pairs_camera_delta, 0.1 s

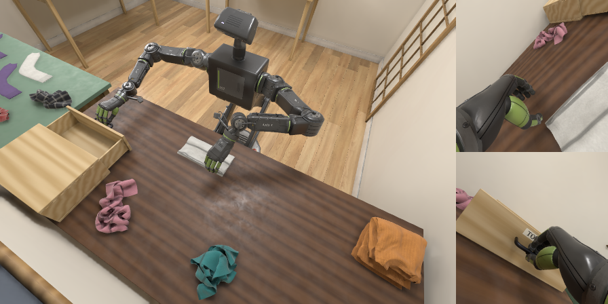R -631 -151 1054, -38 90 23, -30 12 -95, 0, tips 16 43 124, 22 53 125, 4 51 126, -13 56 121, -28 56 109. L -60 48 897, -11 61 78, 68 -53 51, 46, tips 15 -16 124, 21 -77 125, 4 -77 125, -13 -77 121, -27 -80 109. Base. Camera 886, 5 -56 -83

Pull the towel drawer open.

R: position x=+11 y=-16 z=+9 rotation rx=-0.5 ry=+0.8 rz=-0.5 thumb thumb_x=+5 thumb_y=+39 thumb_z=-24 index index_x=-3 index_y=-20 index_z=-10 middle middle_x=+1 middle_y=-9 middle_z=-4 ring ring_x=+2 ring_y=-8 ring_z=-4 little little_x=+2 little_y=-5 little_z=-1 | L: position x=+0 y=+0 z=+0 grip=+1 thumb thumb_x=+0 thumb_y=+0 thumb_z=+0 index index_x=+0 index_y=+0 index_z=+0 middle middle_x=+0 middle_y=+0 middle_z=+0 ring ring_x=+0 ring_y=+0 ring_z=+0 little little_x=+0 little_y=+0 little_z=-1 | base forward=+0 left=+0 turn_left=+0.0
